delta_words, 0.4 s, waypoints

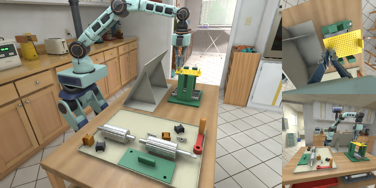R 220 287 950, -1 100 0, 91 1 -41, 4. Base. Camera 487, -1 44 90, 100 3 0

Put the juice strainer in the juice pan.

R left 1 down 88 tipaway 0 close 4 B500500500
